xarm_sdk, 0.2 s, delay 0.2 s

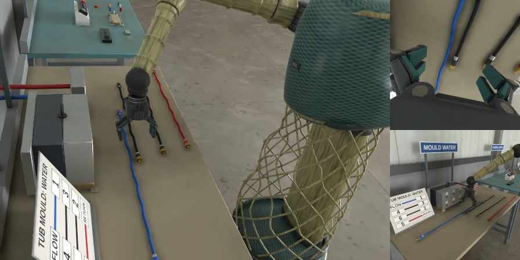R 817 6 87, 0 9 -100, -100 -5 0, 112. Camera 1036 1191 925, -30 -78 -54, -95 28 12
arm.set_servo_cartesian([817.2, 6.4, 86.9, -180.0, 5.1, -87.3])
arm.set_gripper_position(849)

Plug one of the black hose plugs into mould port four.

arm.set_servo_cartesian([817.1, 6.4, 81.9, -179.2, 5.1, -87.2])
arm.set_gripper_position(546)
